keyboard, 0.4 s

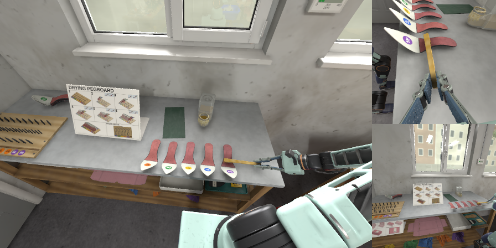R 373 724 362, -67 68 30, 11 -30 95, 13. Base. Head 6 49. Camera 757, 0 75 66, 100 0 0

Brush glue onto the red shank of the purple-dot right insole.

> r6 w1 k8 j1 x3
